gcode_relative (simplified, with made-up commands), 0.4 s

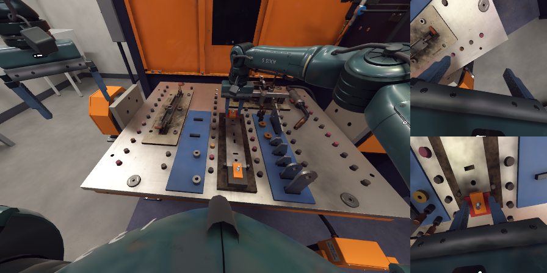R 595 -66 52, 1 0 -100, 0 100 0, 40. L 370 334 206, -1 -1 -100, -70 72 0, 110. Base. Head 5 45. Camera 110 7 381, 70 6 -71, 9 -100 0

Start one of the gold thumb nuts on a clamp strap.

T1 G91 G1 X-0.9 Y-1.2 Z20.3 A0.0 B0.0 C0.0 S39.7
